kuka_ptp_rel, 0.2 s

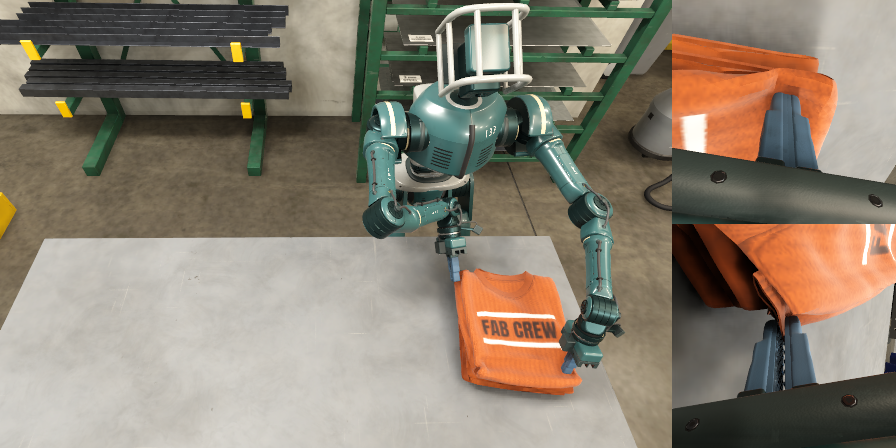R joints 91 12 -125 131 24 -92 38, 384 -36 869, 76 6 -64, 64 6 77, 4. L joints 78 16 -77 43 71 -71 -76, 687 171 881, 30 -7 -95, 93 -19 30, 0. Torso joints 376. Base. Camera 1009 -501 1974, -61 10 -79, 12 99 3

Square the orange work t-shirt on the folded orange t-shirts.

R: PTP_REL {A1 -0.46, A2 -1.02, A3 0.98, A4 -0.30, A5 1.12, A6 -1.47, A7 0.37}
R: GRIP(5.4)
